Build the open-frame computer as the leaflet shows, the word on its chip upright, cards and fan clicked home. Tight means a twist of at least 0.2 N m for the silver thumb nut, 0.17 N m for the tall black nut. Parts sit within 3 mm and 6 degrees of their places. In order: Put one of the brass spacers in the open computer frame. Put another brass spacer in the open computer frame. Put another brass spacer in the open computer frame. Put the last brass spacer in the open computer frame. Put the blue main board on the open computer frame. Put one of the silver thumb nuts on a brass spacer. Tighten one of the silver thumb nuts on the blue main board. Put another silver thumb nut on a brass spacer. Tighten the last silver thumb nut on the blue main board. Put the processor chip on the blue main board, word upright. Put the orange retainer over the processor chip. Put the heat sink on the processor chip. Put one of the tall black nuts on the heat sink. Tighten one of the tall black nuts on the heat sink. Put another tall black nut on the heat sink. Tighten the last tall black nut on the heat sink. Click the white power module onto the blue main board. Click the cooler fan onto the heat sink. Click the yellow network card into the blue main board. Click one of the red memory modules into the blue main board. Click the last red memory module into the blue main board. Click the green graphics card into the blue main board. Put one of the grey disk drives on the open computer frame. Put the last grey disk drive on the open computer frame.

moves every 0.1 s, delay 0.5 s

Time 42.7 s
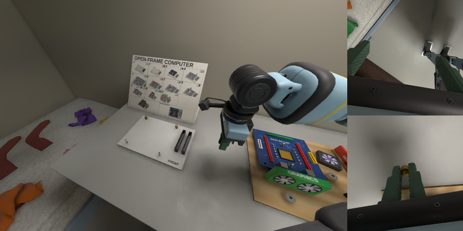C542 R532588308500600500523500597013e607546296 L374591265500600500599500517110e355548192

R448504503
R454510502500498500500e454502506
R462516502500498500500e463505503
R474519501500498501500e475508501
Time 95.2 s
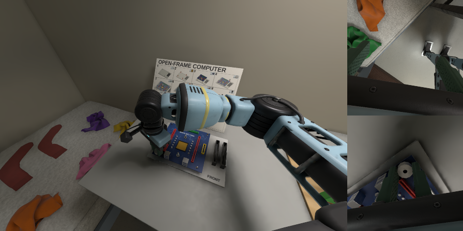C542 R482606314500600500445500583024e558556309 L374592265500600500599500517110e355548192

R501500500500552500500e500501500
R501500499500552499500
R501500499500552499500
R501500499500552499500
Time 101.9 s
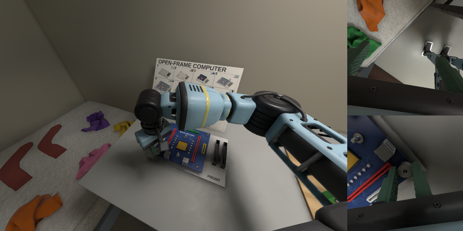C542 R482605314500600500411500453024e558554309 L374591265500600500599500517110e355548192

R500500500500552500500e500499500
R501500500500552499500
R501500500500552499500
R501500500500552499500
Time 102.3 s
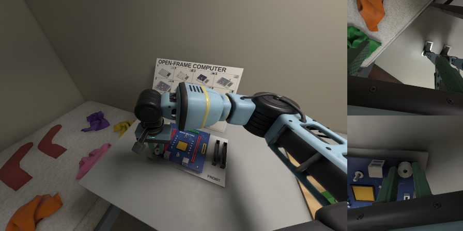C542 R482606314500600500404500530024e558555309 L374591265500600500599500517110e355548192

R501500500500552499500
R501500500500552499500e500503499
R501500500500552500500
R501500500500552500500e500501500
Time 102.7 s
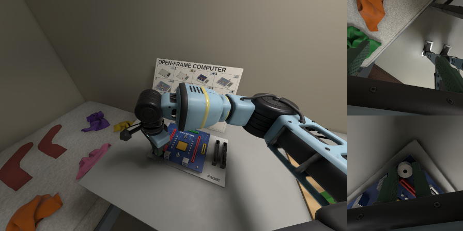C542 R482606314500600500453500589024e558556309 L374592265500600500599500517110e355548192

R501500500500552499500
R501500499500552499500
R501500499500552500500
R501500499500552500500e500502500
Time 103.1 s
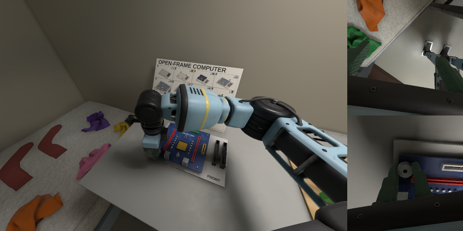C542 R482606314500600500529500596024e558558308 L374592265500600500599500517110e355548192

R501500499500552499500
R501500499500551499500
R500500499500551500500
R500500499500552500500e499504499
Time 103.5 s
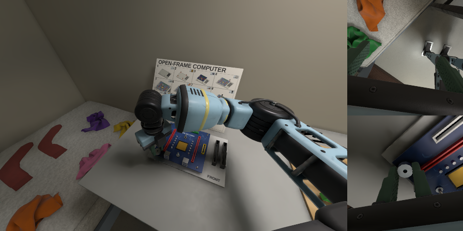C542 R482606314500600500588500547024e558559308 L374592265500600500599500517110e355548192

R500500499500552500500
R500500499499552500500
R500500499499548500500e499502500
R500500499500530500500
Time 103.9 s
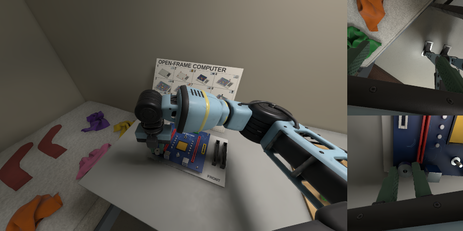C542 R482606314500600500596500471024e558561308 L374592265500600500599500517110e355548192

hold
R500500499500502500500
hold
hold
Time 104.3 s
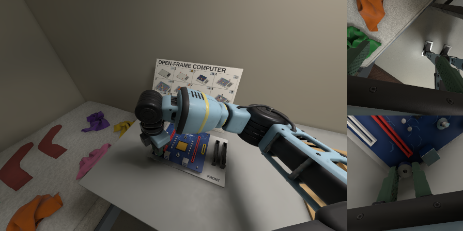C542 R482606314500600500549500413024e558563308 L374592265500600500599500517110e355548192

R500500499500499500510
R500500499500499500507
hold
hold
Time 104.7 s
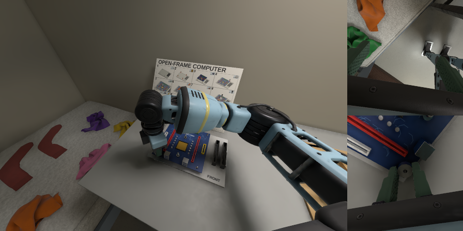C542 R482606314500600500540500408024e558563308 L374592265500600500599500517110e355548192

R500500501500496500500
R500500501500478500500
R500500500500459500500
R500500500500450500500
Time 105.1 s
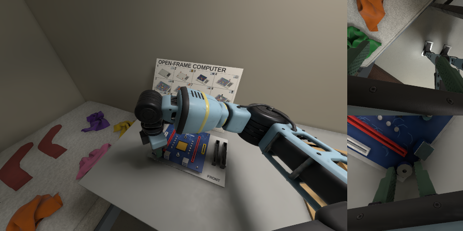C542 R482606314500600500541500409031e557563308 L374592265500600500599500517110e355548192

R500500500500448500500
R500500500499448500500e501493501
R500500500499448500500
R500499501500448500500
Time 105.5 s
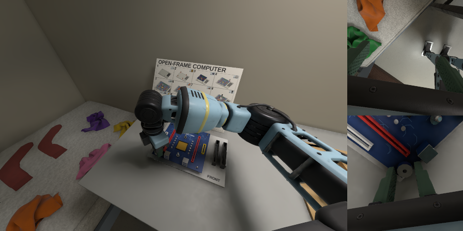C542 R482606314500600500568500426031e558562308 L374592265500600500599500517110e355548192

R500500500500448500500
R500500500500448501500e501494501
R500500500500448501500
R500499500500448500500
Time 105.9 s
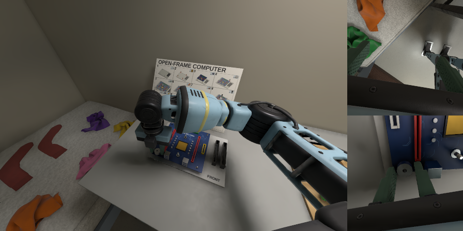C542 R482606314500600500600500495031e558560308 L374592265500600500599500517110e355548192

R500500500500448500500
R500500500500448500500
R500500500500448500500e500495500
R500500500500448500500
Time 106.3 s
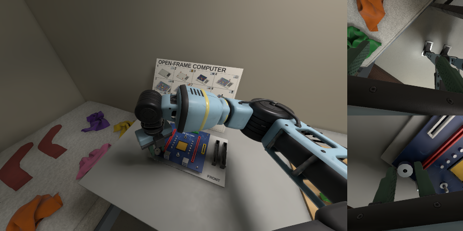C542 R483606314500600500574500567031e558558308 L374592265500600500599500517110e355548192

R500500500500448500500
R500501500500448500500
R500500500500448500500e500495501
R500499500500448500500
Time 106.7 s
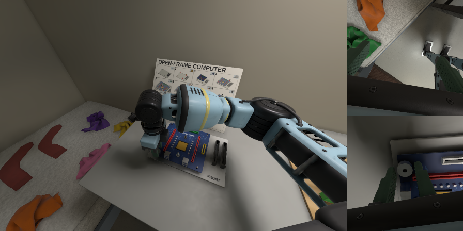C542 R482606314500600500505500600031e558557309 L374592265500600500599500517110e355548192

R500499500500448500500
R500500500500448500500
R500500500500448500500e500496500
R500500500499448500500
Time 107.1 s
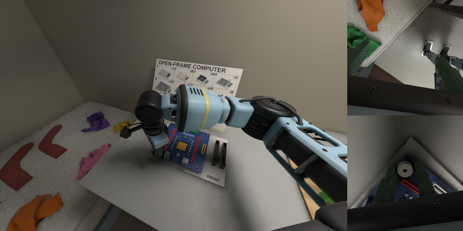C542 R482606314500600500433500574031e558556309 L374592265500600500599500517110e355548192

R500500500499452500500
R500501500500469500500
hold
hold
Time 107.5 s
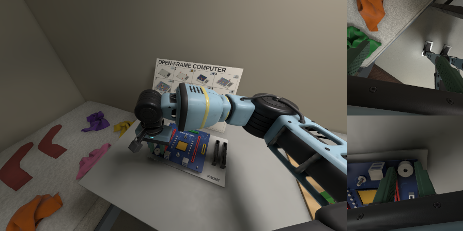C542 R482606314500600500400500505031e558555309 L374592265500600500599500517110e355548192

R500500500500500500488
hold
hold
hold
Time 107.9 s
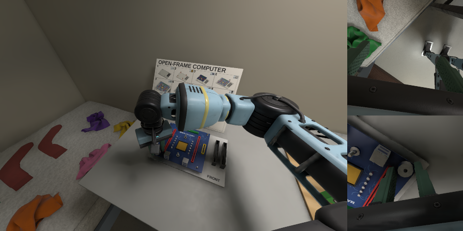C542 R482606314501600500409501459031e558555309 L374592265500600500599500517110e355548192

R500500500500504500500
R500500500500522500495e501499500
R500500500500541500500
R500500500500549500500
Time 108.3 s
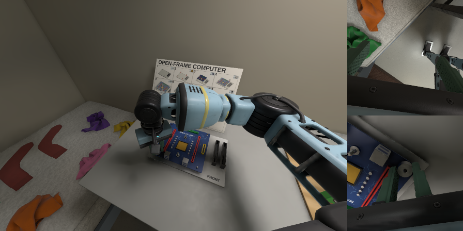C542 R482606314500600500409500459024e558555309 L374592265500600500599500517110e355548192

R500500500500551500500e500501500
R500500500500551500500
R500500500500551500500
R500500500500551500500e500501500
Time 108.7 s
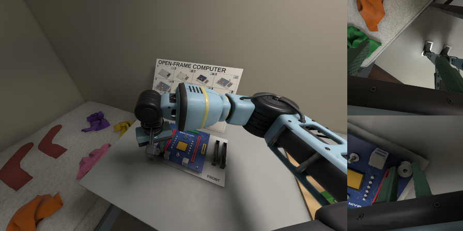C542 R482606314500600500401500490024e558555309 L374592265500600500599500517110e355548192

R500500500500551499500
R500500500500552499500
R500500500500552500500
R500500500500551500500e500501500
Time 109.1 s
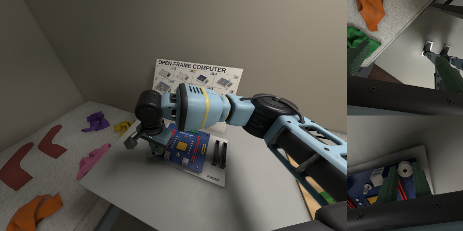C542 R482606314500600500421500562024e558556309 L374592265500600500599500517110e355548192

R500500500500551500500
R500500500500551499500
R500500500500551499500
R500500500500552500500e500502500
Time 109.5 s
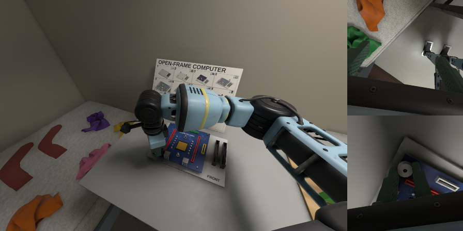C542 R482606314500600500487500599024e558557309 L374592265500600500599500517110e355548192

R500500500500552500500
R501500500500551500500
R500500500500548500500
R500500500500531500500
